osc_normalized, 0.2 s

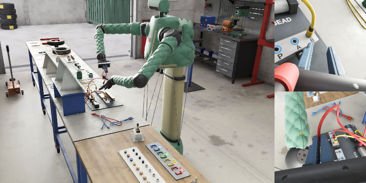R 600 -35 1076, 8 90 -42, 100 -9 0, 4. L 619 -151 870, 47 -67 -57, -71 -68 21, 30. Base. Camera 1397 2229 1866, -41 -83 -38, -90 44 2

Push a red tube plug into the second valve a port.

[0.001, 0.002, 0.000, 0.000, 0.000, 0.000, 1.00, -0.063, 0.088, 0.089, 0.000, 0.000, 0.000, 0.45, 0.000, 0.000, 0.000]
